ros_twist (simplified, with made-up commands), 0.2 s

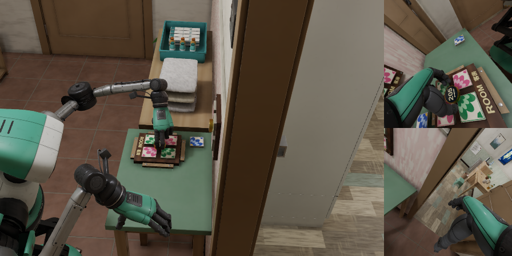R 535 -253 285, 0 0 -100, 100 0 0, 96, tips 15 -12 123, 21 106 124, 4 106 125, -13 107 122, -28 104 102. L 572 311 53, 0 -1 -100, -11 99 -1, 57, tips 15 -10 125, 24 -82 126, 7 -82 126, -10 -41 59, -22 -40 53. Base. Camera 590 -869 1138, 7 75 -65, 100 -6 3

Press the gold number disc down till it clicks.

right_twist: {linear: {x: 0.000, y: 0.000, z: 0.000}, angular: {x: 0.00, y: 0.00, z: 0.00}}
right_gripper: {position: 0.096}
right_thumb: {thumb_x: 0.000, thumb_y: 0.000, thumb_z: 0.000}
right_index: {index_x: 0.000, index_y: 0.000, index_z: 0.000}
right_middle: {middle_x: 0.000, middle_y: 0.000, middle_z: 0.000}
right_ring: {ring_x: 0.000, ring_y: 0.000, ring_z: 0.000}
right_little: {little_x: 0.000, little_y: 0.000, little_z: 0.000}
left_twist: {linear: {x: -0.001, y: 0.002, z: 0.023}, angular: {x: -0.02, y: 0.00, z: 0.00}}
left_gripper: {position: 0.057}
left_thumb: {thumb_x: 0.000, thumb_y: 0.000, thumb_z: 0.000}
left_index: {index_x: 0.000, index_y: 0.000, index_z: 0.000}
left_middle: {middle_x: 0.000, middle_y: 0.000, middle_z: 0.000}
left_ring: {ring_x: 0.001, ring_y: 0.001, ring_z: 0.022}
left_little: {little_x: 0.000, little_y: 0.000, little_z: 0.000}
cmd_vel: {linear: {x: 0.000, y: 0.000}, angular: {z: 0.00}}
